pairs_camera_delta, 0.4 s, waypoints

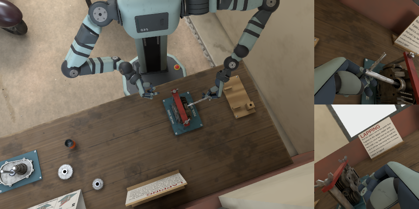R 1 -57 1315, 98 20 9, -16 94 -29, 0, tips 17 37 67, 15 40 104, 5 37 62, -8 34 55. L 225 -36 1291, -90 37 20, -42 -85 -31, 0, tips 13 -52 97, 19 -37 103, 4 -26 96, -9 -37 46. Base. Camera 1335, -2 -31 -95

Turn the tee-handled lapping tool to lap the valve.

R: position x=+0 y=+0 z=+0 thumb thumb_x=+0 thumb_y=+0 thumb_z=+0 index index_x=+0 index_y=-1 index_z=+0 middle middle_x=+0 middle_y=+0 middle_z=+0 ring ring_x=+0 ring_y=+0 ring_z=+0 | L: position x=+13 y=+15 z=-3 rotation rx=-43.1 ry=+18.4 rz=+8.3 thumb thumb_x=+6 thumb_y=-22 thumb_z=-18 index index_x=-5 index_y=+16 index_z=-10 middle middle_x=+0 middle_y=+3 middle_z=-2 ring ring_x=+0 ring_y=+0 ring_z=+0 | base forward=+0 left=+0 turn_left=+0.0
